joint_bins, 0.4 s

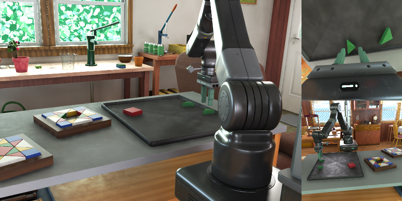R joints 24 53 68 0 59 72, 576 -307 922, -1 0 -100, 99 -11 -1, 41. Torso joints 496. Base. Camera -445 548 1278, 84 -47 -26, -48 -87 2

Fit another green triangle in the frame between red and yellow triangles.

130 130 127 130 126 132 94 128 128 128 128
